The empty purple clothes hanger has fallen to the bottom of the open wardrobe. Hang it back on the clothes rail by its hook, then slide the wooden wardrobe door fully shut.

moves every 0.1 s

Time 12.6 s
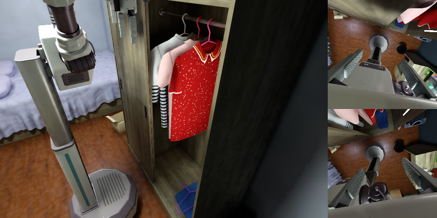C534 R460546438500600500550500413104e427485386 L439542498500600500550500413104e381477532

R498499501 L498500501
R498500501
R498503500e501503500 L498503500e501503500
R498506500e500507500 L498506500e501507500
R498510500e500511501 L498510500e500511499
R498513501e500514501 L498513501e500514499
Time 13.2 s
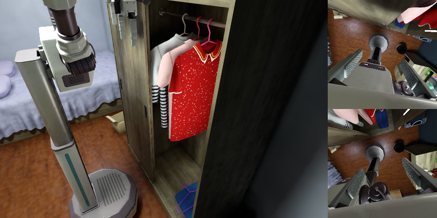C534 R460549438500600500550500413104e427488386 L439545498500600500550500413104e381479532

R498516501e500517501 L498516501e500517499
R498519501e501520501 L498519501e501520500
R498522500e502522500 L498522501e502522501
R498525500e504524498 L498525500e503523504
R498525500e504524497 L498526500e503523504
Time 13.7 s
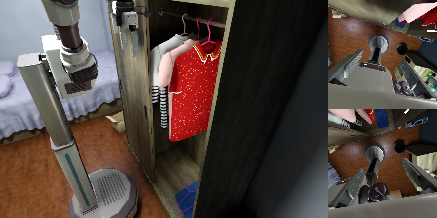C534 R460558438500600500550500413104e428498385 L439554498500600500550500413104e382489533

R498523501e503523499 L498524500e502523503
R498520501e501521501 L498520500e500521500
R498520501e500521501 L497520501e500521499
R498520501e500521501 L497520501e500521499
R498520501e501521501 L498521500e501522500
